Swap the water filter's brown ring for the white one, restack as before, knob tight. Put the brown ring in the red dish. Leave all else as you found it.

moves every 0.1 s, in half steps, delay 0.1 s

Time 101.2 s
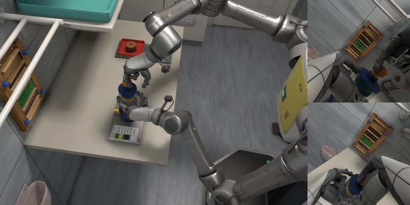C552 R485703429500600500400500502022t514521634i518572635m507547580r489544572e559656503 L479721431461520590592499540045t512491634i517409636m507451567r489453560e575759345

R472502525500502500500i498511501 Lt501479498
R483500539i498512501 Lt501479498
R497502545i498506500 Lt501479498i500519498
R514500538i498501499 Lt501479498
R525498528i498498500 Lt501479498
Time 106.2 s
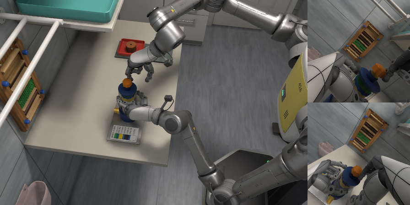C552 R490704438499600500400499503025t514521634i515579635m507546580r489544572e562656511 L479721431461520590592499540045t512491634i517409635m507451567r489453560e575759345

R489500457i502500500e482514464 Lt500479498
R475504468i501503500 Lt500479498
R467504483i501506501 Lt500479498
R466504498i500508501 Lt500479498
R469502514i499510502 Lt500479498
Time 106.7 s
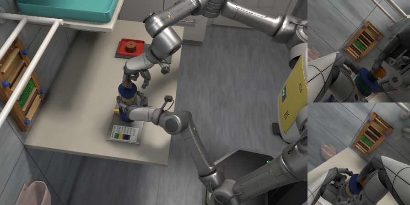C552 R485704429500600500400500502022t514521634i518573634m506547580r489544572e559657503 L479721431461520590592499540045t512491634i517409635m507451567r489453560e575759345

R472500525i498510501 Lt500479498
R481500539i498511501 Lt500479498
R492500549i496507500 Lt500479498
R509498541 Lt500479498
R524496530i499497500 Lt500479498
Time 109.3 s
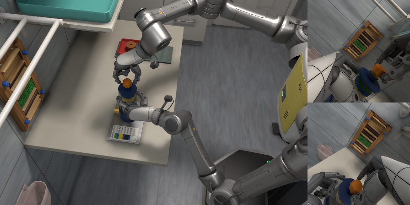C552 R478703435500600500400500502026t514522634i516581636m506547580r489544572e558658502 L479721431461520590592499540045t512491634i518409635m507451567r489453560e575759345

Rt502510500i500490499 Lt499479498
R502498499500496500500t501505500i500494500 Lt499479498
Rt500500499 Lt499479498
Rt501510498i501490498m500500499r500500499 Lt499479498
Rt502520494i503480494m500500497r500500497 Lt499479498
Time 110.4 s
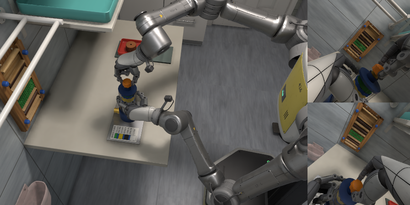C552 R478704435500600499404501529014t515529634i517572635m507547575r489544566e557655496 L479721431461520590592499540045t512491634i518409635m507451567r489453560e575759345

R501498497503580501500t503528491m500500497r500501497 Lt500479498
R501498497503580501500t503528491m500500497r500501497 Lt500479498i500519498
R502496499502576499500t503528491m500500497r500501497 Lt500479498
R502498499502550499500t503528491m500501498 Lt500479498
Rt503528490m500501498r500501499 Lt500479498
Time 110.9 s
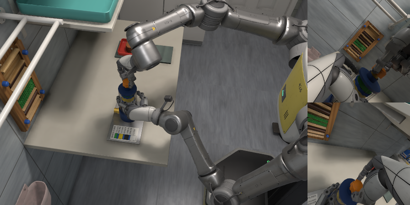C552 R478704434500600500446500584015t515529634i518572635m507547570r489545562e554652474 L479721431461520590592499540045t512491634i517409635m507451567r489453560e575759345

Rt503528490m500502499r500501499 Lt500479498
Rt503528490 Lt500479498
Rt502521494i502480494 Lt500484499i501514499
R507496502t500507498i500493498m500499500 L502500499t500495500i500505500
R505494503t500499500i500501500r500499501 L502502499t500501500i500499500
L502500499
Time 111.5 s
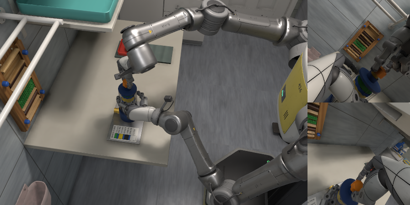C552 R477704434500600500453500588015t515529634i518572636m507549568r489547560e554653470 L479721431461520590592499540046t512492634i517409635m507451567r489453560e575759345

R505494503t500499500 Li500499500
R505480503i500500499 Lt500500501i500499500
R506464505t500498500i500502500 L504496501t500502500i500497500
R519450513498498501500t499493500i500507500m500499504r500499503e505482522 L509494489t499506500i500492500m500501504r500502503
R533446525498494501500t499490499i499510500m500499506r500499506 L514492477t498509500i499490500m500502507r500503507
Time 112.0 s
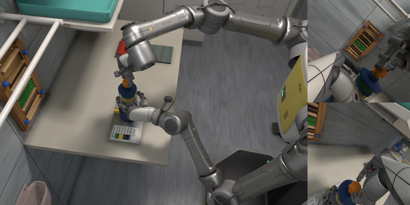C552 R477700434500600500453500588018t515527634i518575635m507548568r489546561e555650470 L479721431461520590592499540049t511494634i517407635m507451567r489453560e575759345

R557458547501488502500t498489500i498511500m500500508r500498507e517462587 L520488462i499491500m500502508r500503507
R577472564500484500500t499490500i499511500m500500507r500499506e532442609 L525486452t499503500m500501508r500501506
R587482571499482498500t498490500i499510500m500500506r500499504e545436612 L529484445r500500504
R586484567499482498500i500506500r500500503e549448602 L529482445m500499503r500500503
R567488552501486496500e537476577 L526486444m500499502
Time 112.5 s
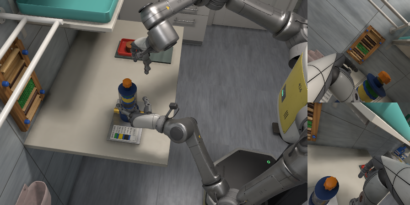C552 R492690446498600500444499583041t512512634i516591635m507547578r489543570e562638494 L483718420461520590592499540062t510503634i516395635m507454578r489456569e579759335

R542492535501492496500t500499500 L523486447
R520498517 L519490454r500500501
R508498504499498498500 L515490466
L509494482e505492477
hold
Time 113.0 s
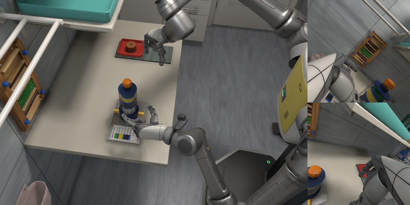C552 R502689454500600500438500578046t512508634i516594635m507547580r489543571e568634506 L489716407461520590592499540063t510503634i516395635m507453580r489456571e583758323

hold
L503498501
hold
hold
hold
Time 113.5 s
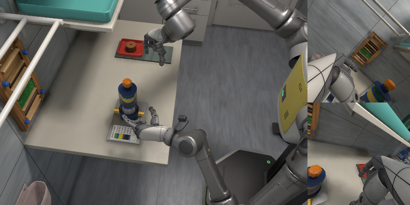C552 R502689454500600500437500578046t512508634i516594635m507547580r489543571e568634506 L489715406461520590592499540063t510503634i516395635m507453580r489456571e583757321

hold
hold
hold
hold
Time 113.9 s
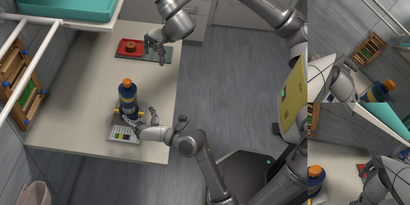C552 R502689454500600500437500578046t512508634i516594635m507547580r489543571e568634506 L489715406461520590592499540063t510503634i516395635m507453580r489456571e583757321

L503498501
done
